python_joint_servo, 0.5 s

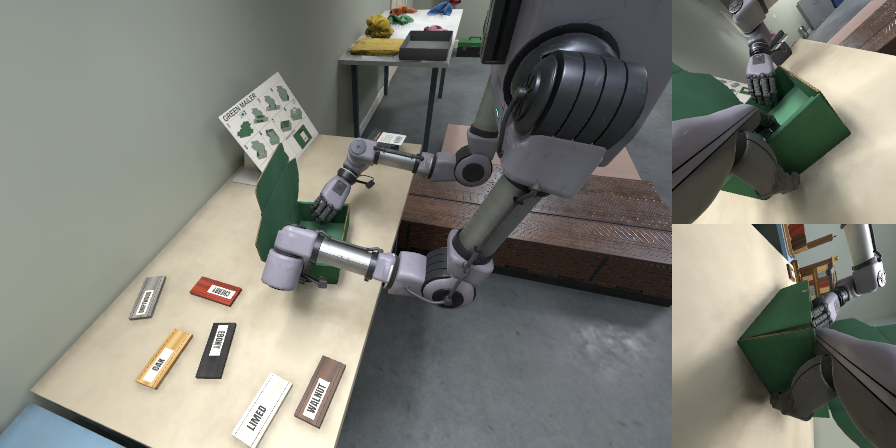R joints 0 -10 100 41 -71 -112, 484 -76 22, 61 15 -78, -8 99 13, 19, tips 15 28 124, 22 61 125, 5 62 125, -12 63 121, -32 64 110. L joints 9 2 94 47 -90 -82, 467 145 27, 16 -14 -98, -7 99 -16, 45, tips 15 -22 125, 24 -85 125, 5 -80 126, -13 -76 122, -34 -74 110. Torso joints 494. Base. Camera 199 642 714, 23 -69 -68, -97 -25 -7
right.servo_j([-0.005, -0.167, 1.737, 0.712, -1.234, -1.949])
right.gripper.move(0.019)
right.move_thumb(0.015, 0.028, 0.124)
right.move_index(0.022, 0.061, 0.125)
right.move_middle(0.005, 0.062, 0.125)
right.move_ring(-0.012, 0.063, 0.121)
right.move_little(-0.032, 0.064, 0.110)
left.servo_j([0.163, 0.028, 1.648, 0.815, -1.571, -1.438])
left.gripper.move(0.045)
left.move_thumb(0.015, -0.022, 0.125)
left.move_index(0.024, -0.085, 0.125)
left.move_middle(0.005, -0.080, 0.126)
left.move_ring(-0.013, -0.076, 0.122)
left.move_little(-0.034, -0.074, 0.110)
torso.move(0.494)
base.move(0.000, 0.000, 0.000)

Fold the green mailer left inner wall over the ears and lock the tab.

right.servo_j([-0.005, -0.160, 1.734, 0.727, -1.232, -1.956])
right.gripper.move(0.018)
right.move_thumb(0.015, 0.030, 0.125)
right.move_index(0.022, 0.063, 0.125)
right.move_middle(0.005, 0.063, 0.125)
right.move_little(-0.031, 0.064, 0.110)
left.servo_j([0.176, 0.033, 1.620, 0.802, -1.583, -1.433])
left.gripper.move(0.038)
left.move_thumb(0.015, -0.029, 0.125)
left.move_ring(-0.013, -0.075, 0.122)
left.move_little(-0.033, -0.070, 0.110)
